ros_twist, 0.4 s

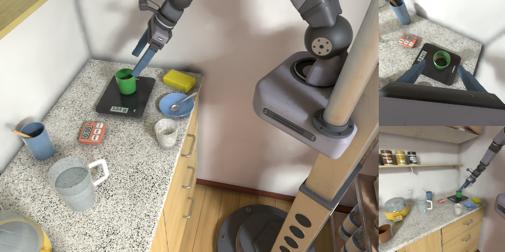R 586 197 139, 38 44 -81, 76 -65 0, 107. Camera -166 725 764, 48 -50 -72, -73 -69 0

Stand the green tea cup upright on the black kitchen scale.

twist: {linear: {x: -0.014, y: -0.019, z: 0.033}, angular: {x: 0.00, y: 0.00, z: 0.00}}
gripper: {position: 0.107}
